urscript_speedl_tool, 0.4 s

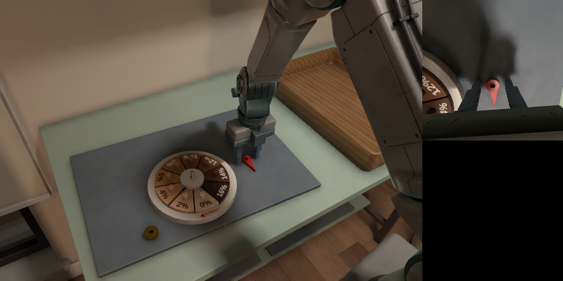R 106 611 592, 0 100 0, 90 0 44, 42. Base. Camera 639, 2 69 73, 100 -3 0

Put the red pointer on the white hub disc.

speedl(in_tool([0.000, 0.000, 0.003, 0.00, 0.00, 0.00]), a=5)
rq_move(227)
set_base([0.000, 0.000, 0.000])
